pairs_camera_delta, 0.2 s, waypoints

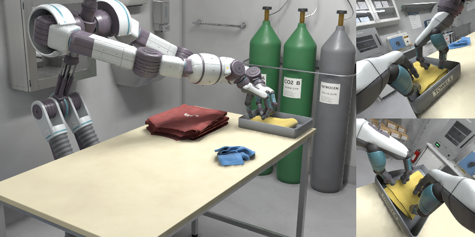R 385 -16 2467, 2 96 28, 99 2 -13, 36, tips 21 30 153, 30 86 155, 6 87 155. L 435 -30 2549, -4 98 -22, -50 17 85, 20, tips 22 -38 153, 30 -78 154, 6 -78 154. Base. Camera 764, 0 -96 -29

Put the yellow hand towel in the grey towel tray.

R: position x=+0 y=-5 z=-3 grip=+6 thumb thumb_x=+0 thumb_y=-3 thumb_z=+0 index index_x=+0 index_y=+3 index_z=+0 middle middle_x=+0 middle_y=+3 middle_z=+0 | L: position x=+0 y=+0 z=+0 grip=+1 thumb thumb_x=+0 thumb_y=+0 thumb_z=+0 index index_x=+0 index_y=+0 index_z=+0 middle middle_x=+0 middle_y=+1 middle_z=+0
